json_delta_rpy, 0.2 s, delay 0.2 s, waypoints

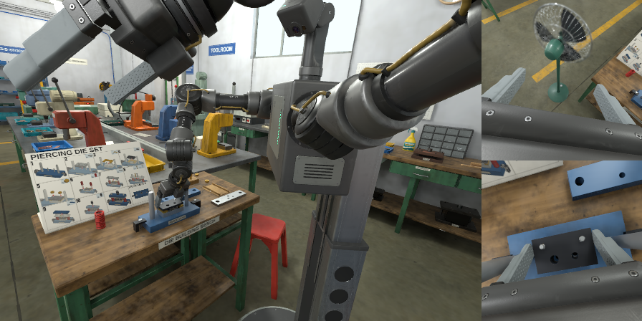R 522 -163 75, 37 -34 -87, -68 -74 0, 93. L 409 449 531, 80 4 -60, -6 -99 -15, 110. Base. Camera 237 702 536, -1 -96 -29, -100 -1 6

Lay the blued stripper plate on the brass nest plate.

{"right": {"position": {"x": 2.5, "y": -2.5, "z": 0.8}, "rotation": {"roll": 0.0, "pitch": 0.2, "yaw": 0.3}, "grip": 0.76}, "left": {"position": {"x": 0.5, "y": 0.4, "z": 0.1}}}
